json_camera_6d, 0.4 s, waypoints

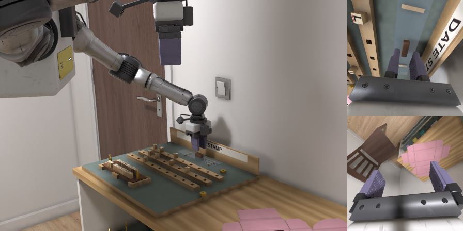R -8 -119 874, 4 96 26, -5 -26 96, 94. L 104 124 1803, 4 97 25, 80 -18 57, 24. Base. Camera 1513, -4 -96 -26
{"right": {"position": [-0.008, -0.119, 0.874], "rotation": [-0.998, 0.050, -0.040, -0.052, -0.258, 0.965], "gripper": 0.094}, "left": {"position": [0.104, 0.124, 1.803], "rotation": [-0.594, -0.185, 0.783, 0.803, -0.179, 0.568], "gripper": 0.024}, "base": [0.000, 0.000, 0.000]}

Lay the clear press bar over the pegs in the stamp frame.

{"right": {"position": [-0.008, -0.119, 0.874], "rotation": [-0.998, 0.050, -0.040, -0.051, -0.258, 0.965], "gripper": 0.094}, "left": {"position": [0.104, 0.129, 1.805], "rotation": [-0.595, -0.187, 0.782, 0.803, -0.183, 0.567], "gripper": 0.024}, "base": [0.000, 0.000, 0.000]}
